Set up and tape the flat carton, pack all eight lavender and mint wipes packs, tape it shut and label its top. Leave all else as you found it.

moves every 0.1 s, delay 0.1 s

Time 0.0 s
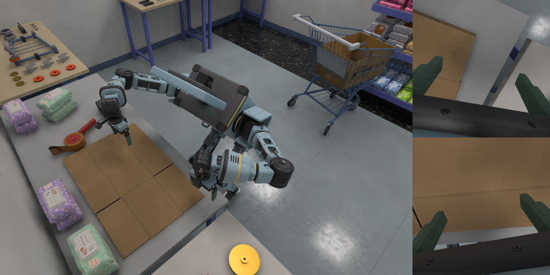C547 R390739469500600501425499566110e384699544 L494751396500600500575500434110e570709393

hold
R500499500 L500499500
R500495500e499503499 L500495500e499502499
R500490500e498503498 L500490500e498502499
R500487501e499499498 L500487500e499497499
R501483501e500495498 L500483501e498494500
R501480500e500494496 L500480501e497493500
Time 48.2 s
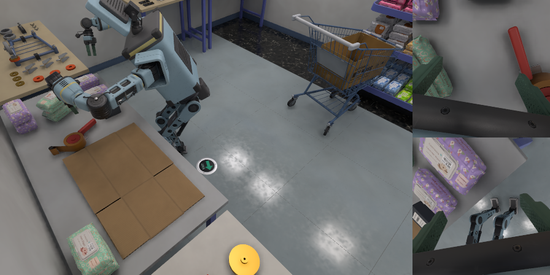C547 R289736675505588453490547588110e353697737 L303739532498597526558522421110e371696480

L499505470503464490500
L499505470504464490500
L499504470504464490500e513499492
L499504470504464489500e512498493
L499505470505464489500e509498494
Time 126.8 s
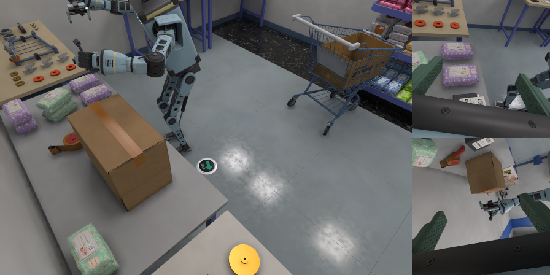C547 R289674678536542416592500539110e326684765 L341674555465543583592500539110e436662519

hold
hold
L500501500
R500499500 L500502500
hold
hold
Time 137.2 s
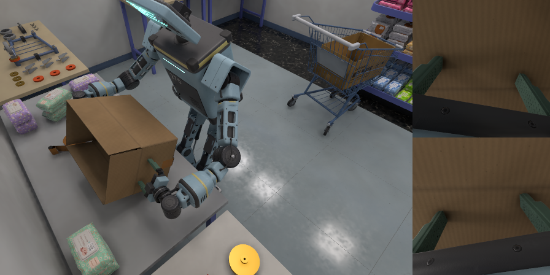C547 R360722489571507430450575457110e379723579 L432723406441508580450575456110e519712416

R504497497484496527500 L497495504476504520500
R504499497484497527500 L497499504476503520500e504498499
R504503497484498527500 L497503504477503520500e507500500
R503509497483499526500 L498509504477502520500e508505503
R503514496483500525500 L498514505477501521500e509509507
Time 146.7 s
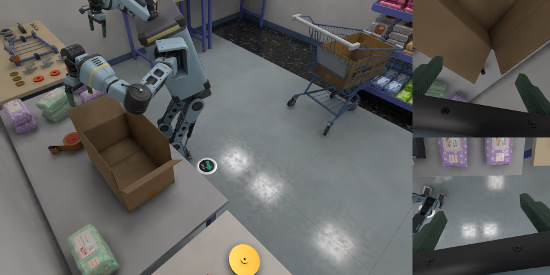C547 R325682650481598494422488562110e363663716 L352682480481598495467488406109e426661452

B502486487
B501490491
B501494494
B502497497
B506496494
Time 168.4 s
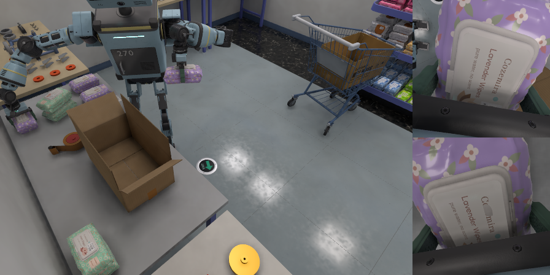C547 R213775537499600499422498437106e244674592 L469684523501599483509483402097e522658580

hold
R501502501501500499495
hold
R500501501500500500495
hold
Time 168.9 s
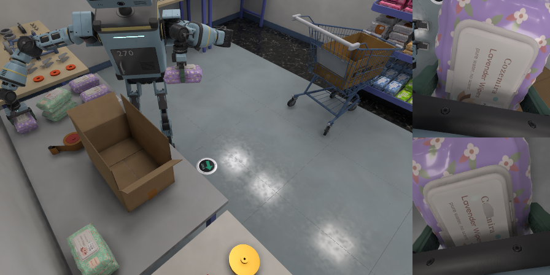C547 R213775537499600499422499437099e244675592 L469684523502599483509483402097e522658580

hold
hold
R501501500501500500495
R501495500
R501483500
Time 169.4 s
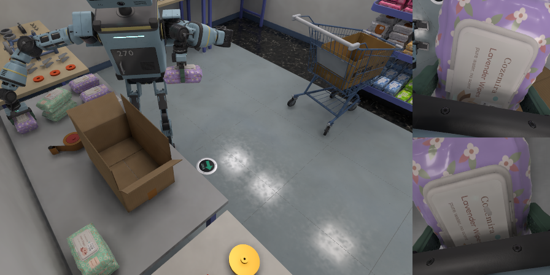C547 R213774537499600500422499437098e244674592 L469684523502599483509483402097e522658580

R504466499
R509448498499500500495
R514437497
R515436498500500499500
R519439496500498499500e498486522
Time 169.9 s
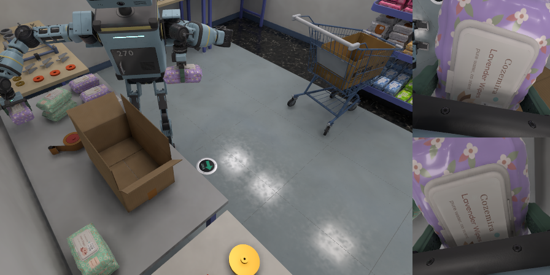C547 R219748536499600499423498437097e242662604 L469684523502599483509483402097e522658580

R528445494500495499500
R539453491499492500500
R551462488499488500500
R560466486498484500500
R564468485497483500500
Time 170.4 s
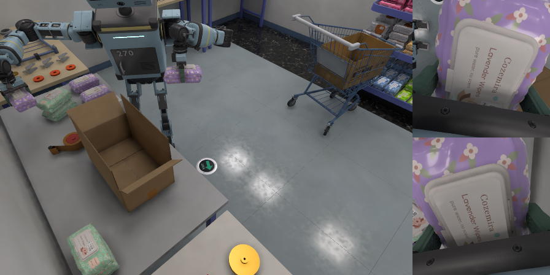C547 R242723530499600496436496423097e242659609 L469684523502599483509483402097e522658580

R564469485497483500500
R565470485498483499505
R566470484498482500500
R566469484497482500500
R565469485497483501500
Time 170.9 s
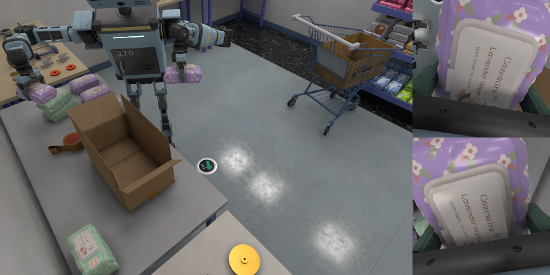C547 R278707522500600491464491407096e243663595 L469684523502599483509483402097e522658580

R564470486497483501500e515509449
R564470485497483501500e520503446
R564469485497483501500
R565469486497483502500
R565469486497483502500e536483447
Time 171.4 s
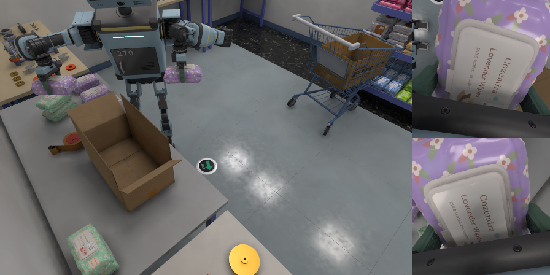C547 R313690514500599485496485401096e256666565 L469684523502599483509483402097e522658580

R552474488498486501500e530475463
R526486495499493500500e514486484
Re502497498
R498501501
hold
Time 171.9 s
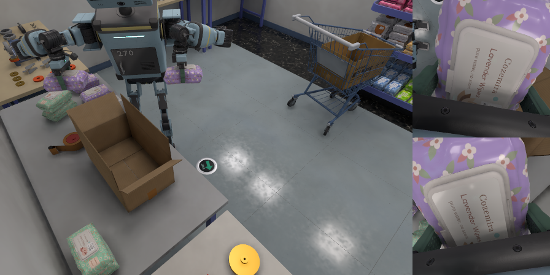C547 R326684510501599483509483402096e264659555 L469684523502599483509483402097e522658580

hold
hold
hold
hold
R499494501499500500500 L500494501e499504498
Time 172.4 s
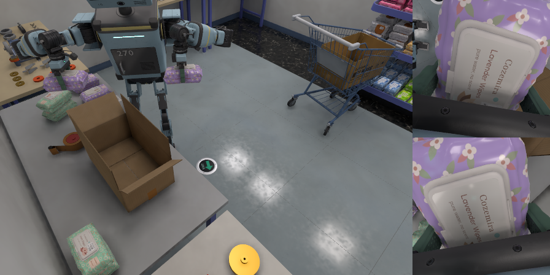C547 R327684510501599483509483402096e264659555 L469684523502599483509483402097e522658580

R500484502e505502499 L500484502499500500500e495503497
R500474502498500500500e509500499 L500475502498500500500e492497499
R499473501e510494503 L500472501e490493500
R499481501e511493504 L499480501e488495501
R500490499501500500500e511497505 L500489499e488498502
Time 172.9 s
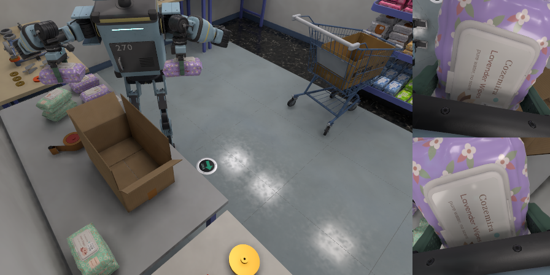C547 R326672511502598481509481402096e268657555 L469672524501598481509481402097e517657579

R501501498502500500500e508504502 L501502498502500500500e491507499
R500506499 L500507498
hold
hold
R500495501500500500500
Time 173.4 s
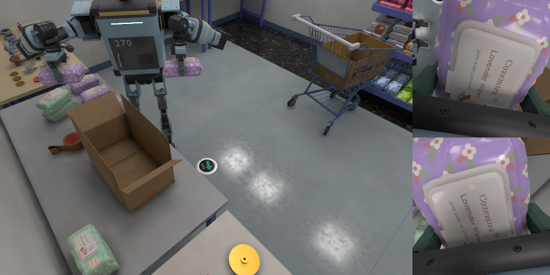C547 R326673510502599483509483402096e270659556 L469673523501599483509483402097e515659579

R500498501
B500501499
B501503497
B503505495
B504508492
